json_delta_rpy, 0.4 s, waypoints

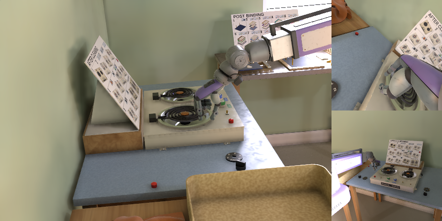R 672 122 110, 1 0 -100, 99 13 1, 10, tips 15 27 122, 15 67 123, 6 36 87, -8 31 78, -18 33 70. Base. Camera 662 1345 662, 11 -91 -39, -99 -9 -8

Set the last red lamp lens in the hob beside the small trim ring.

{"arm": {"position": {"x": 76.8, "y": 119.3, "z": -17.6}, "rotation": {"roll": 0.3, "pitch": 0.3, "yaw": 5.1}, "thumb": {"thumb_x": -0.2, "thumb_y": -0.8, "thumb_z": 0.4}, "index": {"index_x": 0.0, "index_y": 1.5, "index_z": 0.0}, "middle": {"middle_x": 0.0, "middle_y": -0.2, "middle_z": 0.2}, "ring": {"ring_x": 0.0, "ring_y": 0.3, "ring_z": -0.4}, "little": {"little_x": 0.3, "little_y": -0.6, "little_z": 0.6}}, "base": {"forward": 0.3, "left": 0.2, "turn_left": 0.0}}
